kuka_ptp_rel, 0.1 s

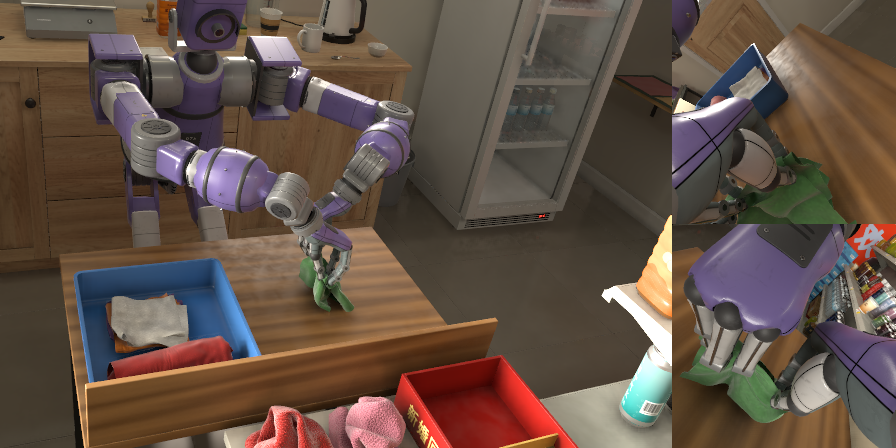R joints 120 -1 -90 50 112 -56 -47, 600 159 91, 9 3 -100, 1 100 3, 0, tips 15 36 125, 19 51 126, 4 50 126, -13 47 122. L joints 112 56 -78 100 108 -66 -54, 514 161 93, 13 2 -99, 1 100 3, 0, tips 14 -37 125, 19 -51 126, 5 -50 126, -13 -49 122. Torso joints 340. Base. Camera 1634 -404 927, -75 41 -52, 39 91 16

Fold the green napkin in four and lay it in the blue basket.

R: PTP_REL {A1 -0.69, A2 1.41, A3 0.22, A4 1.42, A5 -0.19, A6 0.69, A7 -0.36}
L: PTP_REL {A1 -0.20, A2 -0.86, A3 -0.38, A4 0.21, A5 -1.22, A6 0.51, A7 1.03}
